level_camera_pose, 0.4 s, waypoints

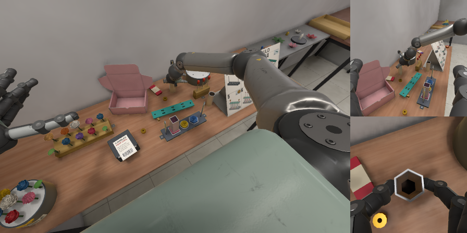R -17 654 715, -9 80 59, 97 -5 22, 33, tips 0 -26 145, 23 90 139, 0 25 146, -23 90 139. L -280 242 204, 58 8 81, 81 9 -58, 126, tips 0 76 145, 23 -101 130, 0 -74 147, -23 -101 130. Base. Head -30 56. Camera 1533, 0 83 55, 100 0 0
R496664429491580559597495522033t500500500i500500500m500500500r500500500 L430560301558508581581509442126t500500500i500500500m500500500r500500500 B500500500 E500500

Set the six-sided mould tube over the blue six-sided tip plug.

R496655428491580559597495522018t500516494i500494504m500475490r500494504 Li500498498r500498498
